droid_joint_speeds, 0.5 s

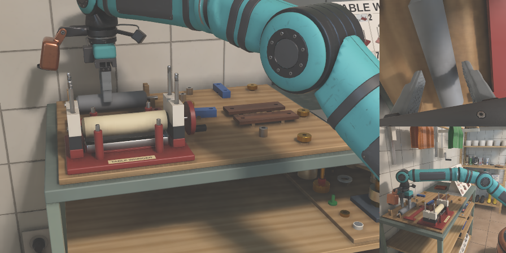R joints -23 47 43 0 89 -61, 1003 392 820, 0 0 -100, -99 11 0, 54. Camera -106 592 1149, 88 -32 -35, -35 -94 -1

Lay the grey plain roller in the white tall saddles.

[0.00, 0.00, 0.04, 0.00, -0.04, 0.00, 0.51]
